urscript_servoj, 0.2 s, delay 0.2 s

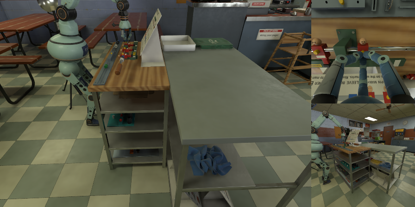R joints 18 28 101 4 45 -80, 469 -148 950, 0 1 -100, 50 86 1, 1, tips 0 -9 147, 8 4 147, -6 4 148. Torso joints 288. Base. Camera 662 -1657 1332, 3 83 -56, 100 -3 0
servoj([0.3055, 0.4862, 1.7574, 0.0688, 0.7867, -1.3961])
rq_move(254)
set_thumb([0.000, -0.009, 0.147])
set_index([0.008, 0.004, 0.147])
set_middle([-0.006, 0.004, 0.148])
set_torso([0.288])
set_base([0.000, 0.000, 0.0000])

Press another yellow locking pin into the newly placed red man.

servoj([0.3049, 0.5077, 1.7577, 0.0704, 0.7658, -1.3976])
rq_move(255)
set_thumb([0.000, -0.001, 0.143])
set_index([-0.002, -0.001, 0.142])
set_middle([0.005, -0.002, 0.142])
